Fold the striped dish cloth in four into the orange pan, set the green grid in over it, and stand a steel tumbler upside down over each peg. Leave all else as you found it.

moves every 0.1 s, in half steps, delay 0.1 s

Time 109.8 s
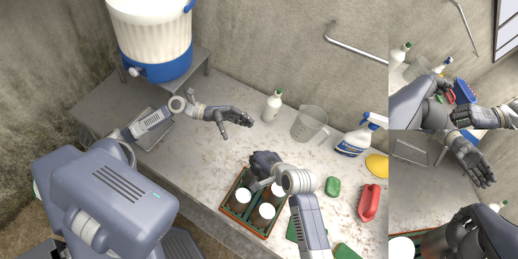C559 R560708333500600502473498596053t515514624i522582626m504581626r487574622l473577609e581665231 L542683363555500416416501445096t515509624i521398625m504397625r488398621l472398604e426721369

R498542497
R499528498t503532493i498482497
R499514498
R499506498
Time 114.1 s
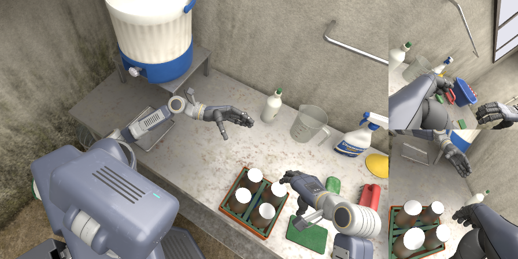C559 R578688306500600502473498596087t515496625i521597626m504598626r487597622l472596606e577662208 L542683363555500416416501445096t515509624i521398625m504397625r488398621l472398604e426721368

done
